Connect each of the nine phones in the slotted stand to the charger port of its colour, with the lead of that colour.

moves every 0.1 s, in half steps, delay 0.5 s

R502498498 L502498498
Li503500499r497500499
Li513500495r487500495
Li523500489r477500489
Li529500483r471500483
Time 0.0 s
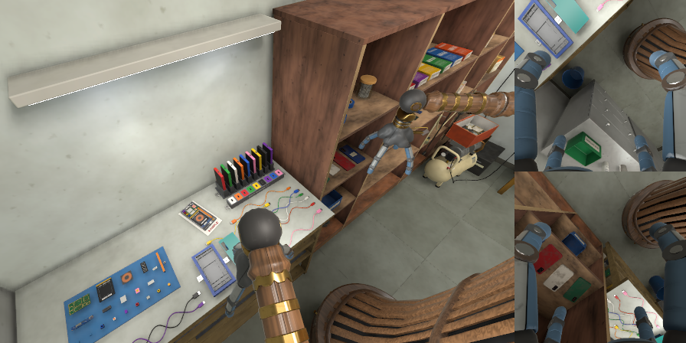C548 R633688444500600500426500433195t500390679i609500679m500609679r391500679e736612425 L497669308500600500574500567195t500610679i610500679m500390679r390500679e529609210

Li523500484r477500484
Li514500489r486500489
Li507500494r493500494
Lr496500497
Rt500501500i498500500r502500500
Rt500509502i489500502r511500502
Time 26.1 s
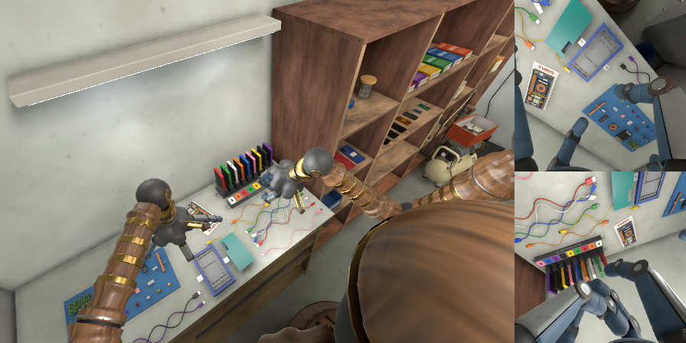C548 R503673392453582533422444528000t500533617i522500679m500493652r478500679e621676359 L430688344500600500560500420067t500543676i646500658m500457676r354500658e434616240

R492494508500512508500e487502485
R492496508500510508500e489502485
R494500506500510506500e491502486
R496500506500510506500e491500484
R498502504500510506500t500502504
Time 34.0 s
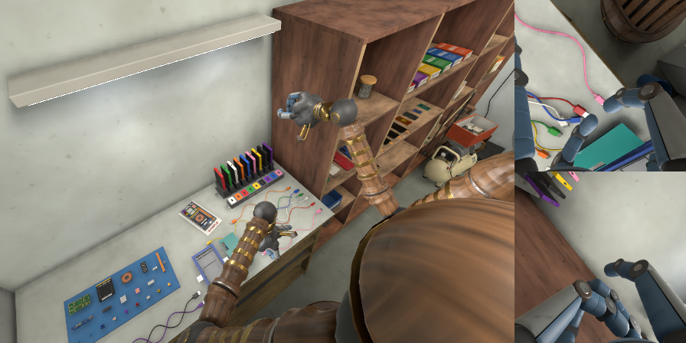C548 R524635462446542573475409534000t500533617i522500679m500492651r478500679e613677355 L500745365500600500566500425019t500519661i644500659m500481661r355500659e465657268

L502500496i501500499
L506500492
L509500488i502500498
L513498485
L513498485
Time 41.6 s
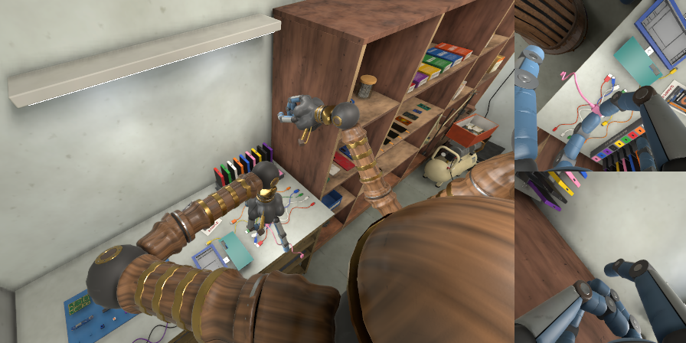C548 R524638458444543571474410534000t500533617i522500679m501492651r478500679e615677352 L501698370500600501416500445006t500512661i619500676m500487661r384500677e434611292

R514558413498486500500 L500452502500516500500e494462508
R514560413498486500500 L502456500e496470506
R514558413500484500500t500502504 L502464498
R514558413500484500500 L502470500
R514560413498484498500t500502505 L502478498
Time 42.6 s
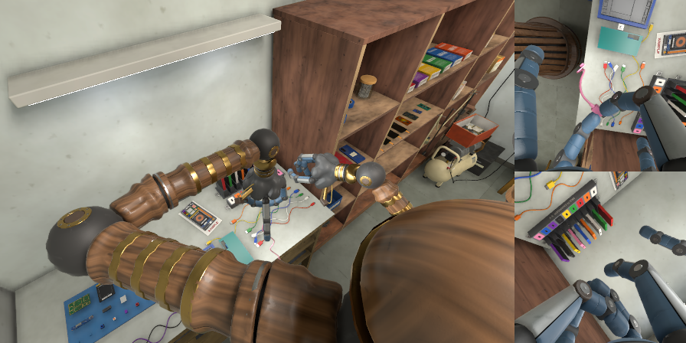C548 R531670410428544553464410526000t500533617i522500679m501492651r478500679e649675305 L500672372500600501400500495006t500512661i619500676m500487661r384500677e429587298

R514558413498484498500 L504480500
R512558412498484498500t500502504 L504480500
R502558416500486500500 L502476498
R485558423500490500500t500502505 L502464498
R465558432498494500500 L502450500
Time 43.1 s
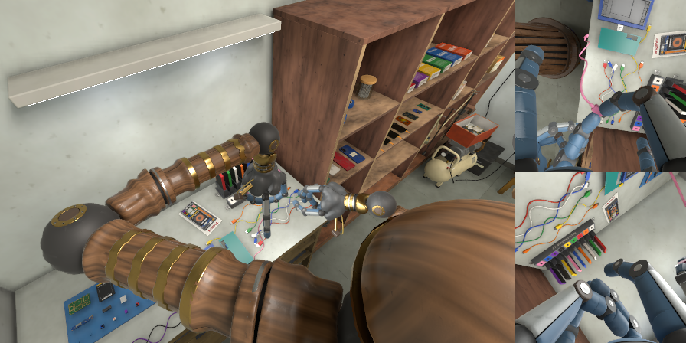C548 R534686386421545541459411521000t500532617i522500679m501492652r478500679e668665291 L500667372500600500400500495006t500512661i619500676m500487661r384500677e428585298

R445556441 L500440498e496460502
R440548451500498500500 L500442498
R452536462 L502454498
R471520477 L504472498
R490508490 L504486500
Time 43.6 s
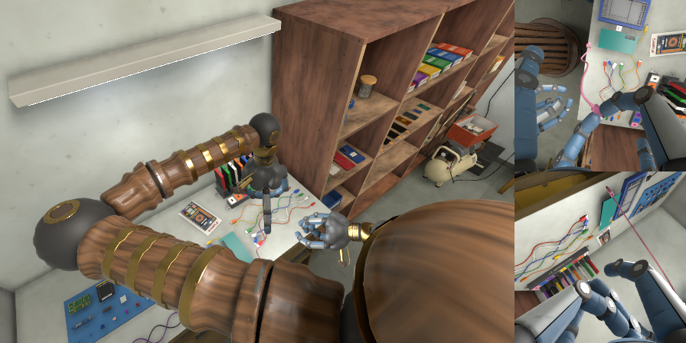C548 R533703363417546532456411516000t500533617i522500679m501492651r478500679e680657288 L500659372500600500400500495006t500512661i619500676m500487661r384500677e428581298

Rt500502504
hold
Rt500502505
hold
hold
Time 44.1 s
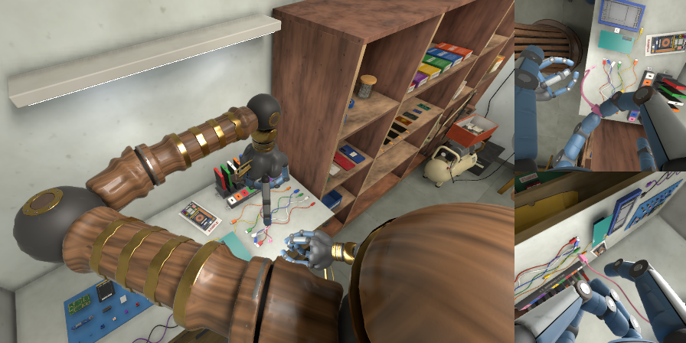C548 R520713353417546531456411516000t500532617i522500679m501492652r478500679e670661283 L500647372500600501400500495006t500512661i619500676m500487661r384500677e427574298

R504498498
hold
hold
hold
Rt500502504
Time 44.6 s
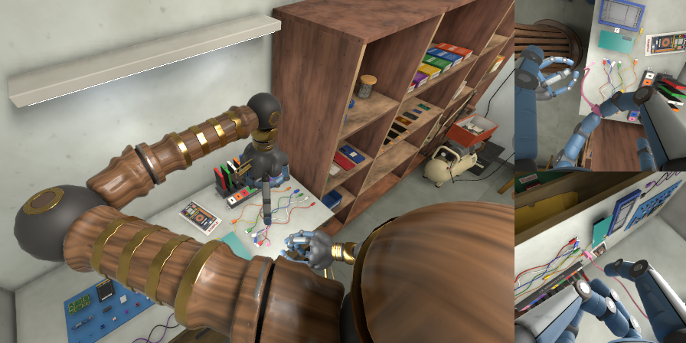C548 R520713353417546531456411516000t500533617i522500679m501492651r478500679e670661283 L500647372500600500400500495006t500512661i619500676m500487661r384500677e427573298

hold
Rt500502505
hold
hold
hold
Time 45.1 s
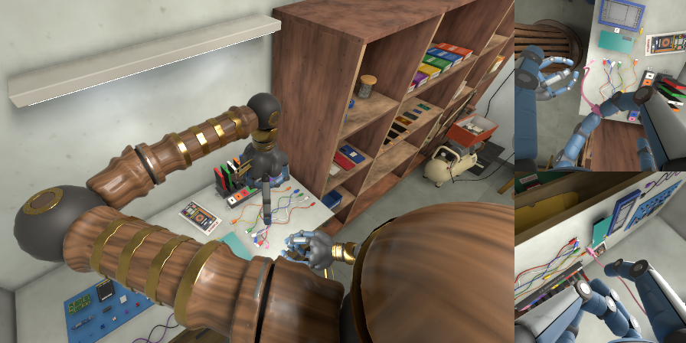C548 R520713353417546531456411516000t500533617i522500679m501492652r478500679e670661283 L500647372500600500400500495006t500512661i619500676m500487661r384500677e427573298

hold
hold
hold
Rt500502504
hold
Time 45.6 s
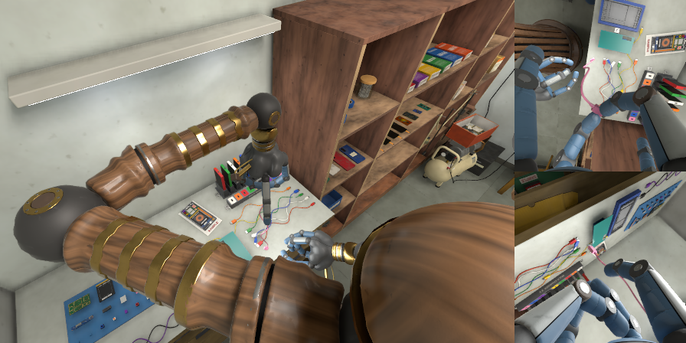C548 R520713353417546531456411516000t500533616i522500679m501492651r478500679e670661283 L500647372500600500400500495006t500512661i619500676m500487661r384500677e427573298

Rt500502505
hold
hold
hold
hold
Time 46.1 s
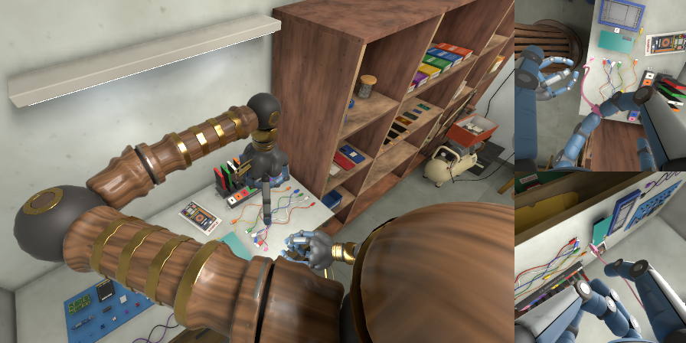C548 R520713353417547531456411516000t500533617i522500679m501492651r478500679e670661283 L500647372500600500400500495006t500512661i619500676m500487661r384500677e427573298

hold
hold
Rt500502504
hold
Rt500502505
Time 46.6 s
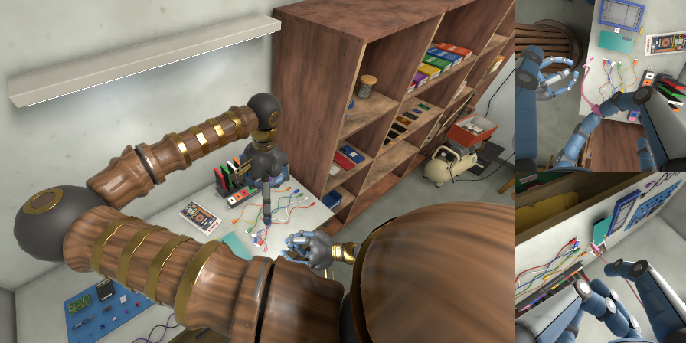C548 R520713353417547531456411516000t500533617i522500679m501492651r478500679e670661283 L500647372500600500400500495006t500512661i619500676m500487661r384500677e427573298

R502500500
R492512504502496502500
R480526507506490506500
R467540513510486510500
R459546516509484512500e493538602 Li499500500m499521483
R457540516508488508500e480532583
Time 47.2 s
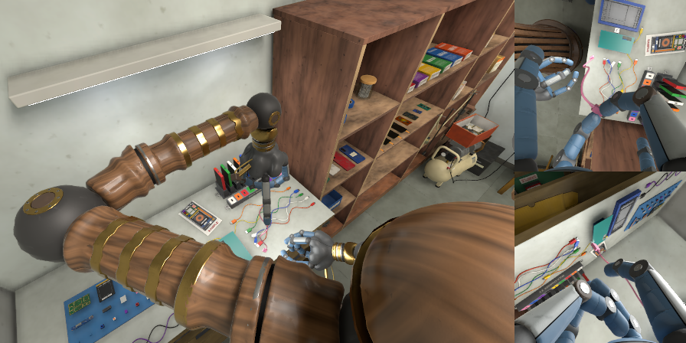C548 R520713353417547531456411516000t500533617i522500679m501492651r478500679e670661283 L500647372500600500400500495006t500512661i619500676m500487661r384500677e427573298

R459528512504492504500t500502504e472526555
R464520508 Lt500488490i497500501
R468514507t500502505
R474510505
R482506503500500500500
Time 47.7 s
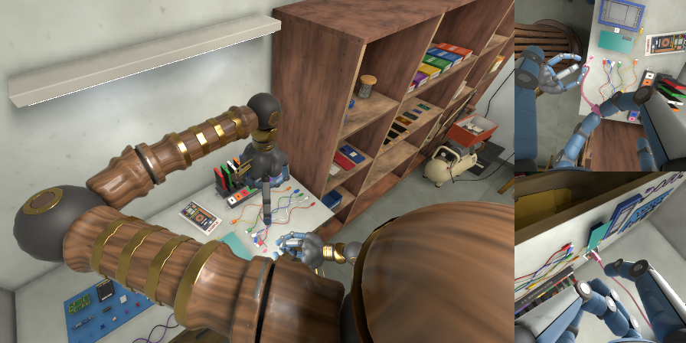C548 R512722355411538524462408506000t500532617i522500679m501492652r478500679e669668300 L500647372500600500400500495006t500512661i618500676m500487661r384500677e427573298

hold
hold
hold
hold
R500498496498500500500t500502504
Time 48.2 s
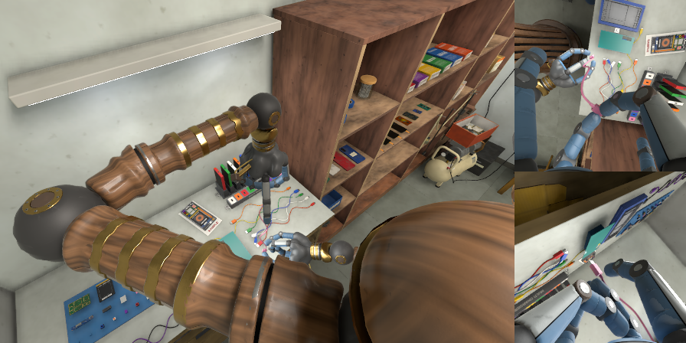C548 R502727358410537523463407504000t500533617i522500679m501492651r478500679e661673309 L500647372500600500400500495006t500512661i616500677m500487662r384500677e427573298

R498498494494500498500
Rt500502505
R500500498
hold
hold
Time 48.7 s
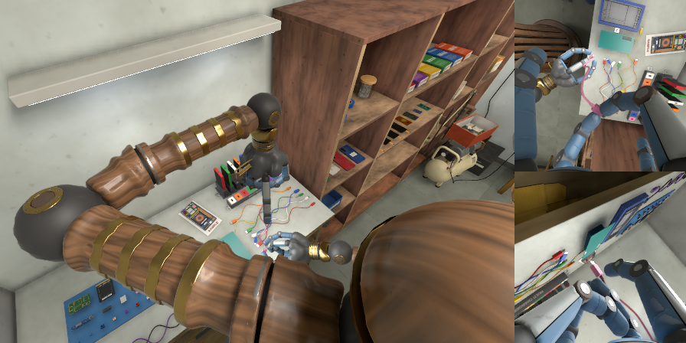C548 R501727358410537522463407504000t500533617i522500679m501492652r478500679e660673309 L500647372500600500400500495006t500512661i615500677m500487662r384500677e427573298

Ri489500499r511500499
Ri484500495r516500495
Ri483500494r517500494
Rt500502504i482500490r518500490
Ri481500489r519500489
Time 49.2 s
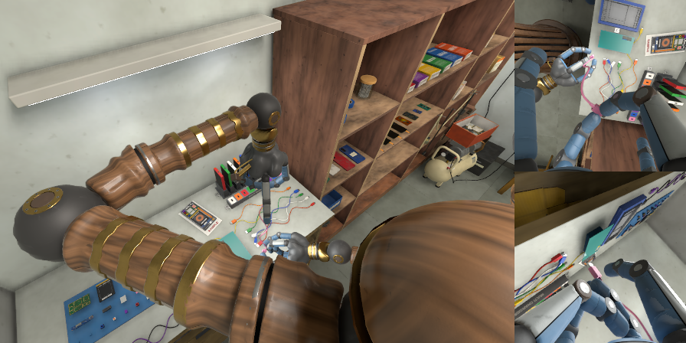C548 R501727357410538522462408506000t500533616i522500679m501492651r478500679e659674308 L500647372500600500400500495006t500512661i615500677m500487662r384500677e427573298

Rt500502505i480500487r520500487
hold
hold
Rr519499487
hold
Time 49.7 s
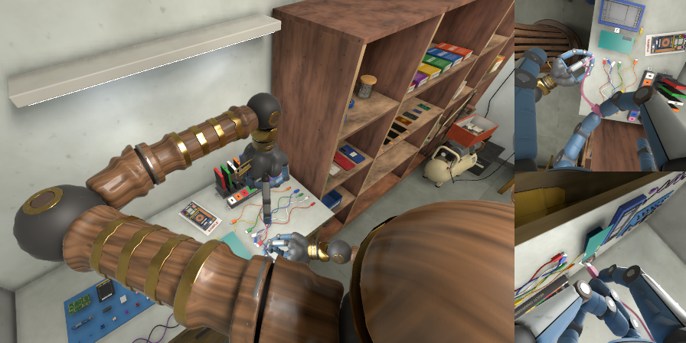C548 R501727357410538522462408506000t500533617i510500676m501492651r490500676e659674308 L500647372500600500400500495006t500512661i615500677m500487662r384500677e427573298

hold
hold
hold
Re503502514
hold
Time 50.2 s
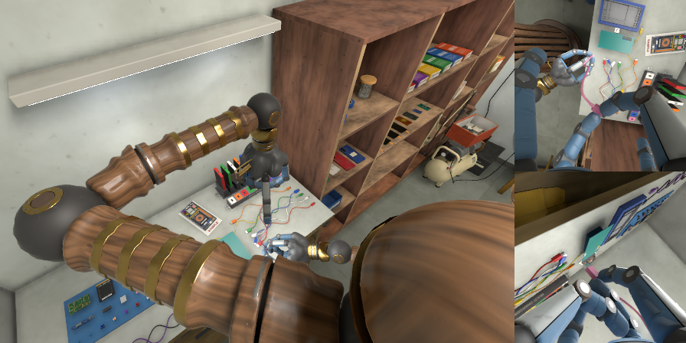C548 R501727357410538522462408506000t500533617i509500676m501492651r491500676e659674308 L500647372500600500400500495006t500512661i615500677m500487662r384500677e427573298

Re503502518
R506498508500502500500 L502500502498496496500
R507496518498506500500 L498502506496490492500
R510494537496512500500 L493506512497482488500
R514492553496516500500 L491508518495476482500
R517490569496522498500 L487512525493468476500
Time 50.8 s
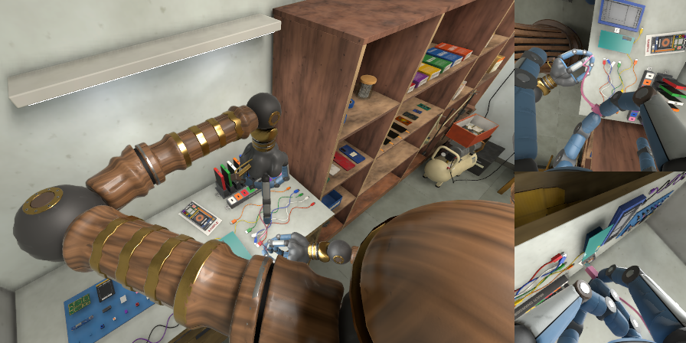C548 R501727357410538522462408507000t500533617i509499676m501492651r491500676e660674310 L500647372500600500400500495006t500512661i615500677m500487662r384500677e427573298

R520488583494526498500 L483514529491460472500
R522486589494530498500 L481516529489456467500e499550472
R522486591494530498500 L481516531489456467500
R522486593494530500500 L481516531489456467500
R522488591494530500500e452508496 L483516531491456468500
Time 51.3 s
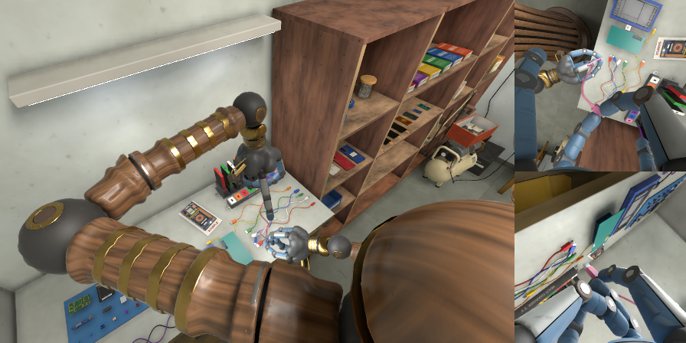C548 R503726367413539529463408513000t500532617i509499676m501492652r491500676e659674308 L498649376512599497403512479006t500512661i615500677m500487662r384500677e427578296

R524486593494532498500e461512516 L483516531491456468500
R526486593494532498500e463514528 L483516531489456467500
R524488593494528498500 L486520535489456469500
R522490593494526498500 L490524542491456470500
R524492593496522500500 L498528550491456468500e522558493
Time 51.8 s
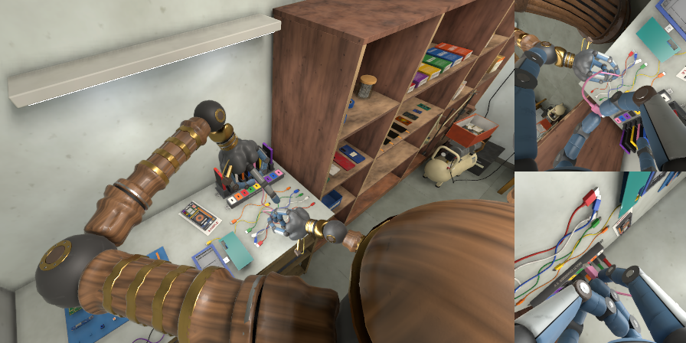C548 R508723393424543549467410528000t500533617i509499676m501492651r491500676e647673299 L493653385543590499428534440006t500512661i615500677m500487662r384500677e427592288

R524496589496518500500 L503532560491456468500e526556503
R522498589496516500500 L511538571489456469500e532560511
R524500591496514498500 L517544577489456469500e537564518
R524500589498512498500 L518544581491454468500e541564520
R522500589498510500500 L518544581491454468500
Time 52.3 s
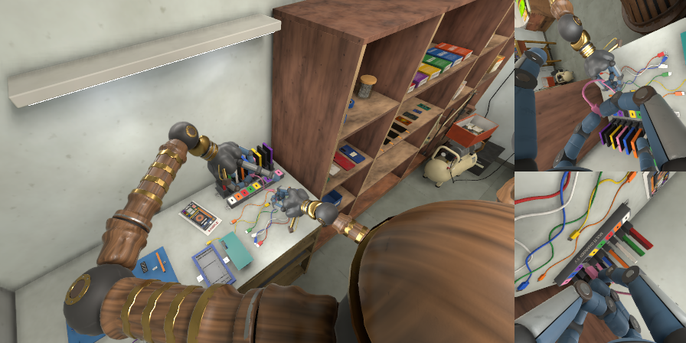C548 R514721420441548565474413541000t500533617i509499676m501492652r491500676e636677305 L489659396566573514471543414006t500512661i615500677m500487662r384500677e430609282

R520502585498510500500 L517544575491454470500
R518506583498508500500 L517544569491454470500
R512514579498506500500 L515546557491454470500
R505522572498506500500 L510548544491454470500e544556490
R499526560 L507542532493458472500
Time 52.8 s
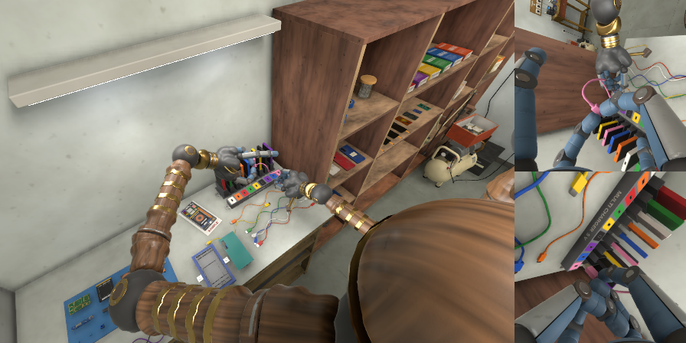C548 R520721445450550571480414547000t500533616i509499676m501492651r491500676e629679319 L491669417576553538522534408006t500512661i615500677m500487662r384500677e439625285

R496526546 L503536518493466476500
R497522532 L504528508495474484500
R499516520 L504518504496480490500
R500506510 L504508502498488494500
hold
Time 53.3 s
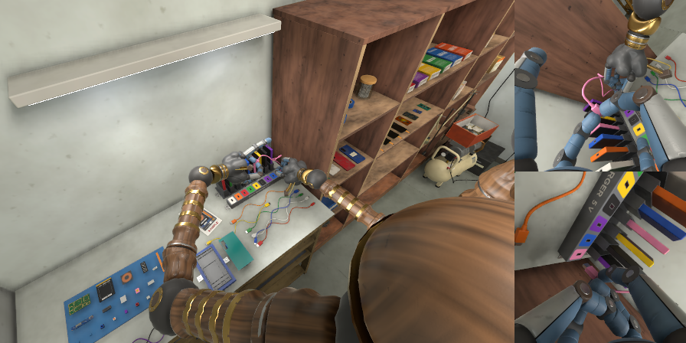C548 R522725468455552573483415550000t500533617i509499676m501492652r491500676e624680336 L494682434568536564565512425006t500512661i615500677m500487662r384500677e452641286

R502500500
hold
hold
hold
R500508498502504502500
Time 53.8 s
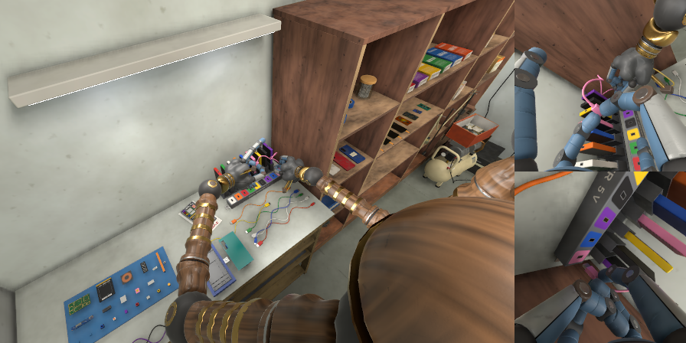C548 R521730475455552573483415550000t500533617i509499676m501492651r491500676e621679345 L493688437559531575579499438006t500512661i615500677m500487662r384500677e459650282

R498518496502506502500
R498518496
R502514498
R504512498500500502500
R502512498
R504514496
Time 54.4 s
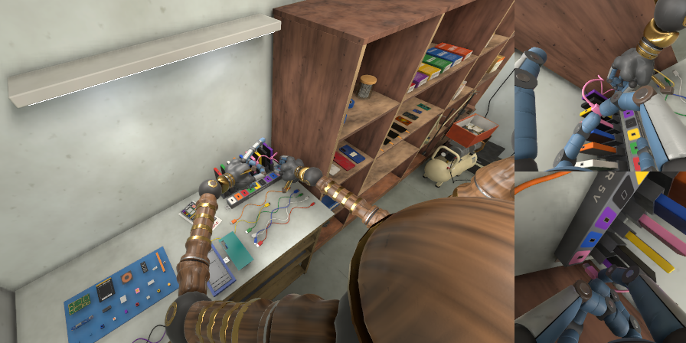C548 R521731475456551574484415550000t500533617i509499676m501492651r491500676e621679345 L493688437559531575579500438006t500512661i615500677m500487662r384500677e459650282

R504516496
R504514496
hold
hold
R504512498
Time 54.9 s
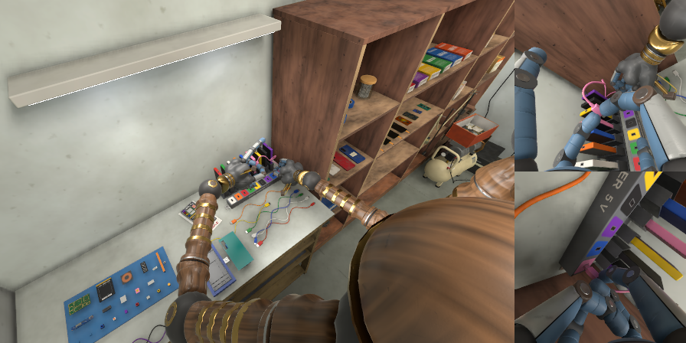C548 R521735475456550575486414549000t500532617i509501676m501492652r491502676e621679346 L494688437559531575578500438006t500512661i615500677m500487662r384500677e459650282

R504516496
R504520496i481495488r518494488
R504522494
hold
R504512496
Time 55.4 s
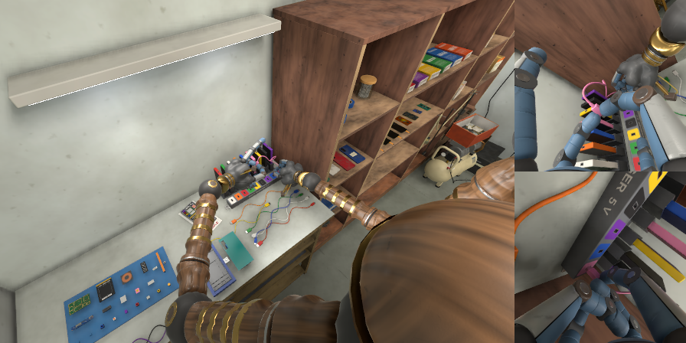C548 R521736474456550575486414549000t500533617i509503676m501492651r491504676e621679346 L493688437559531575578500438006t500512661i615500677m500487662r384500677e459650282

R504506496
R502500498
R502494498 L502498498
R502492498
R502494496
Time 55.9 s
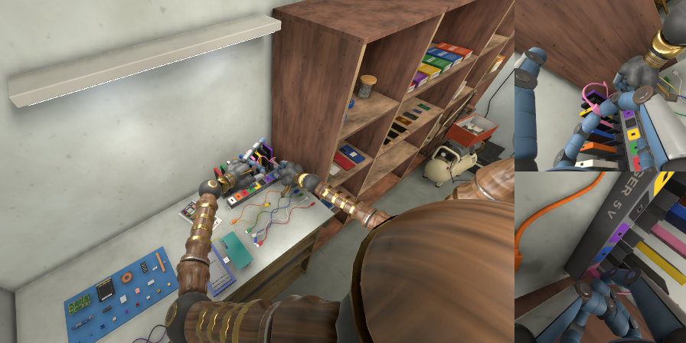C548 R521738474456549575486414549000t500533617i509505676m501492652r491506676e621679346 L493688437559531575579500438006t500512661i615500677m500487662r384500677e459650282

Lm498521482
hold
hold
Rt500502504i511500501r489500501
hold
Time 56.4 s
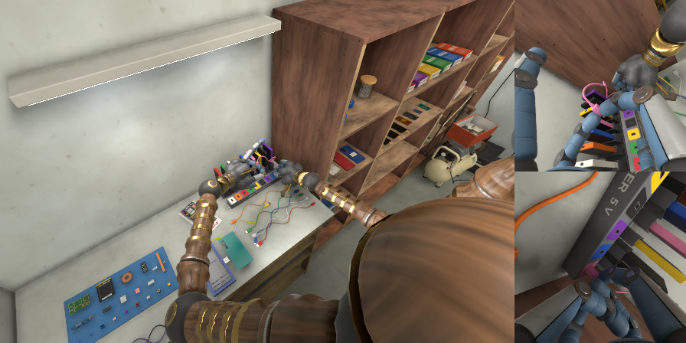C548 R521737475456550574486414549000t500533616i509500676m501492651r491501676e621679346 L493688437559531575579500438006t500512661i615500677m500487662r384500677e459650282

Rt500502505r489500501
R502498498i510500502r492500501
Ri502500502r499500501
Ri499500502r502500502
Ri496501501r504500502
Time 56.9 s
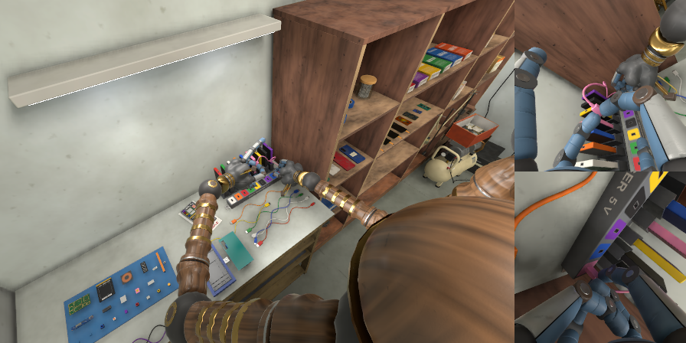C548 R521736475456550574486414549000t500533617i509499676m501492651r490500676e621679346 L493688437559531575579500438006t500512661i615500677m500487662r384500677e459650281

hold
hold
Rt500502504i499500500
hold
Rt500502505
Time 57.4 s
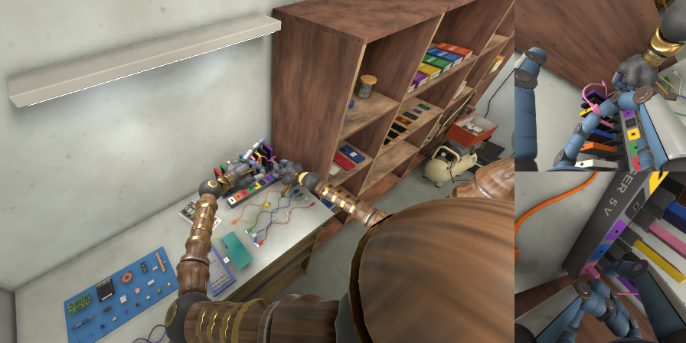C548 R521737474456550574486414550000t500533616i521499678m501492651r479500677e621679346 L493688437559531575579500438006t500512661i615500677m500487662r384500677e459650281

R504498498
R509490488
R515482475
R522470463
R526458453500498502500
R520440453498494504500
R514428457498488508500t500502504
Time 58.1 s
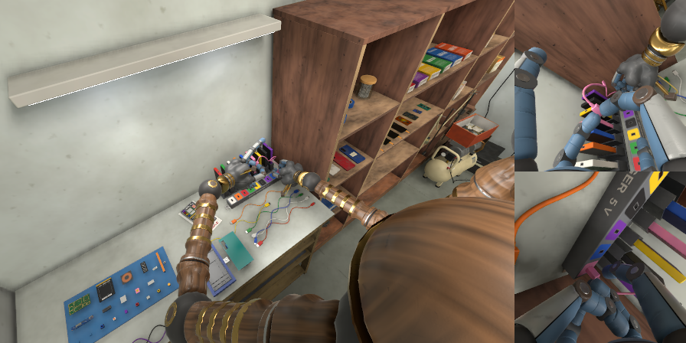C548 R521737474456550574485414550000t500533617i518500679m501492651r483500679e621679346 L493688437559531575578500438006t500512661i615500677m500487662r384500677e459650281

R508418462498486510500
R504412462496484510500t500502505 L504500500
R504408464495482512500 L514500507498502502500
R504408462495482512500 L525500517496504502500
R504406462495482512500 L541502528492506504500e490476550
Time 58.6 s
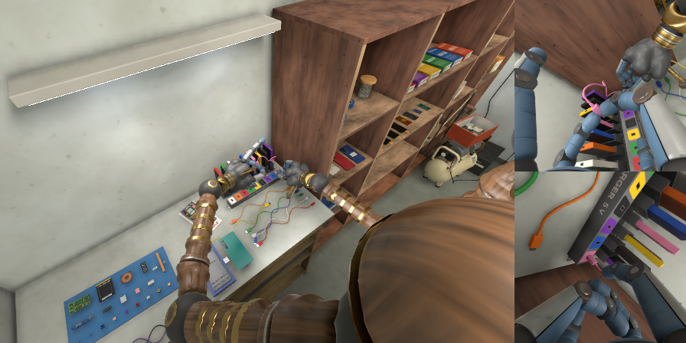C548 R526727464454551573485415550000t500533617i518500679m501492652r483500679e625680333 L494688437559531575578500438006t500512661i615500677m500487662r384500677e459650281

R504408462493482512500 L552506536488508503500e489466566
R504410466493482512500 L558506541488508505500e495464574
R502412466495482512500 L556506541490508506500e501468572
R501428472498486510500t500502504 L545504530492506504500
R501448478498490506500 L529500519494504502500
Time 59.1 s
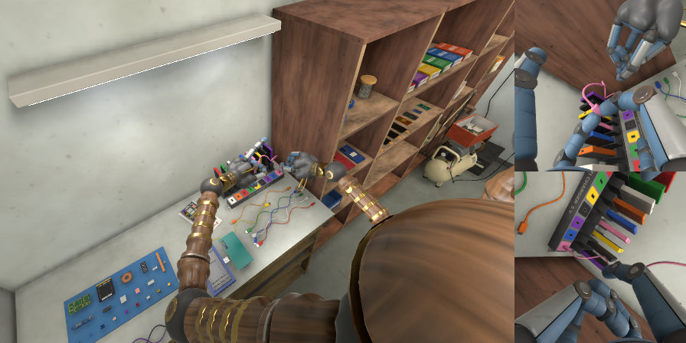C548 R527703453439549563486416552000t500533616i518500679m501492651r483500679e630680323 L496688439560532573577499437006t500512661i615500677m500487662r384500677e459649285

R501472488498494504500t500502505 L516498507
L504498498500500502500
L500498496
hold
R502498498
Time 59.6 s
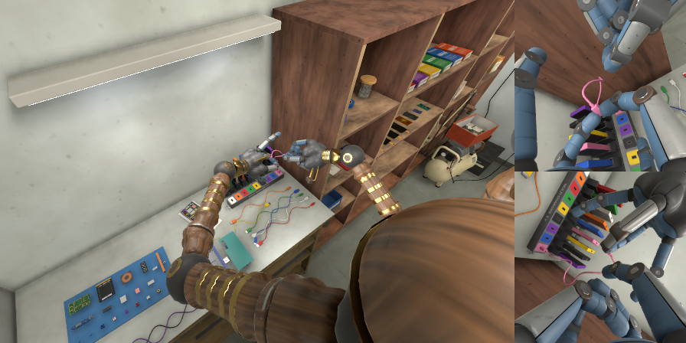C548 R527680443426545550486417554000t500533617i518500679m501492651r483500679e631680322 L510691450564542565572495431006t500512661i615500677m500487662r384500677e457640302

R498500502
R486508509494500502500
R473516517490502506500t500502504 L502498498
R465522524490504506500
R459522526494502504500t500502505
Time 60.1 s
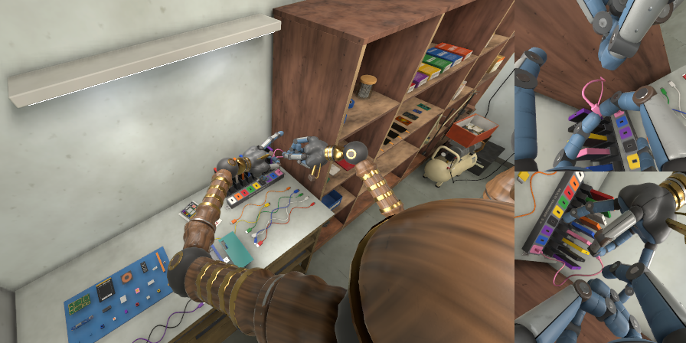C548 R527677442424544548486417554000t500533616i518500679m501492651r483500679e631680323 L511691451564543564572495431006t500512661i615500677m500487662r384500677e457639304

R461520522496502502500
R469518519
R477512511
R486508505
R494504502
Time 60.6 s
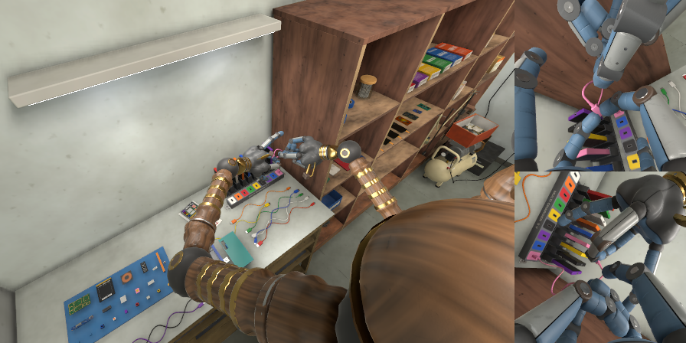C548 R522680446424545546489420559000t500533617i518500679m501492651r483500679e628680329 L512691451564543564572495431006t500512661i615500677m500487662r384500677e457639304

hold
Rt500502504
hold
Rt500502505
hold
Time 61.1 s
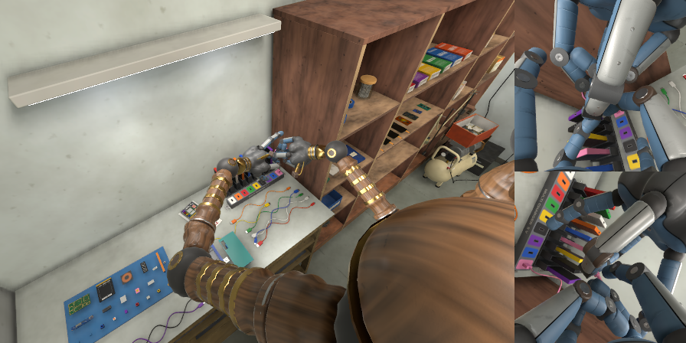C548 R513685451424545546490421561000t500533617i518500679m501492651r483500679e626680336 L511691451564543564572495431006t500512661i615500677m500487662r384500677e457639304

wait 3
Ri495500500r505500500
Ri482500491r519500491
Rt500502504i481500490r519500490
Ri484500491r515500491
Rt500502505i479500486r521499485
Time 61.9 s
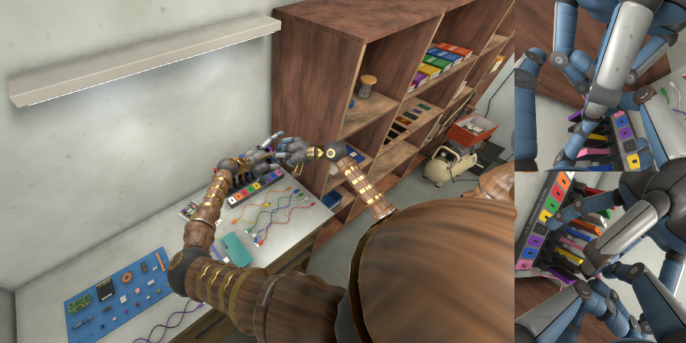C548 R513685451424545546490421561000t500533617i518500679m501492651r483500679e625680336 L512691451564543564572495431006t500512661i615500677m500487662r384500677e457639304

hold
hold
hold
R502496496
hold
hold
